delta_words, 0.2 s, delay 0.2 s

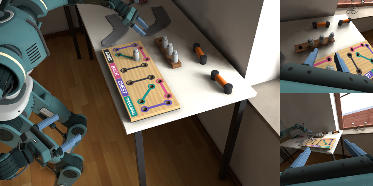R -282 728 615, 68 10 72, 72 5 -69, 110. L -25 805 1303, 68 71 -17, -24 0 -97, 54. Base. Camera 983, -4 69 72, 100 6 0

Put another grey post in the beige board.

R right 0 L right 66 down 23 away 55 tipaway 1 ccw 12 B500500500
